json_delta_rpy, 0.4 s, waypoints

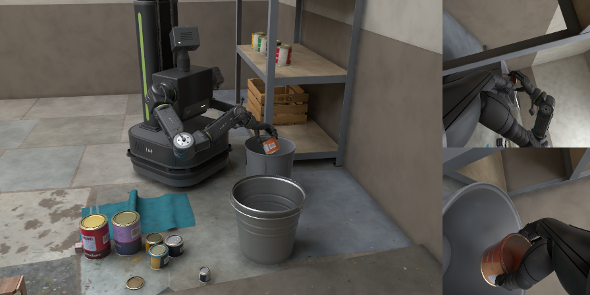R 515 45 283, 54 -1 -84, 24 96 14, 62, tips 15 4 104, 18 79 105, 3 80 105, -11 75 102, -23 72 92. L 242 230 323, 12 -89 44, -98 -3 21, 81, tips 13 10 103, 18 -89 104, 3 -89 105, -11 -90 102, -24 -88 86. Camera 1400 -1494 1047, -55 73 -41, 80 60 0

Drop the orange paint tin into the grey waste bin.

{"right": {"position": {"x": 0.5, "y": 0.4, "z": 2.9}, "grip": 0.83, "thumb": {"thumb_x": 0.2, "thumb_y": -2.9, "thumb_z": -0.1}, "index": {"index_x": 0.2, "index_y": 2.9, "index_z": -0.2}, "middle": {"middle_x": -0.1, "middle_y": 3.3, "middle_z": 0.0}, "ring": {"ring_x": -0.2, "ring_y": 3.5, "ring_z": 0.0}, "little": {"little_x": 0.0, "little_y": 0.6, "little_z": 0.0}}, "left": {"position": {"x": 0.0, "y": -0.3, "z": 0.2}, "thumb": {"thumb_x": -0.1, "thumb_y": -0.1, "thumb_z": 0.0}, "index": {"index_x": 0.1, "index_y": 0.0, "index_z": 0.0}}}
